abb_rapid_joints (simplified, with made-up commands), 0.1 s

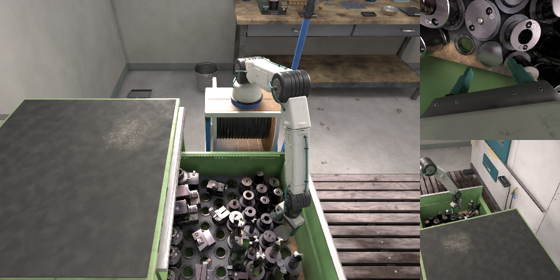R joints -12 63 88 0 29 -108, 866 111 99, 0 0 -100, -87 -50 0, 79. Camera 1404 -226 1185, -71 0 -71, 0 100 0
MoveAbsJ [-12.5,63.0,88.0,0.4,29.0,-107.9], v10, fine, tool0;
g_MoveTo 79.1;

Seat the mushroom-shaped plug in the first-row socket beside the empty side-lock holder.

MoveAbsJ [-12.3,57.7,90.5,0.4,31.9,-108.1], v300, fine, tool0;
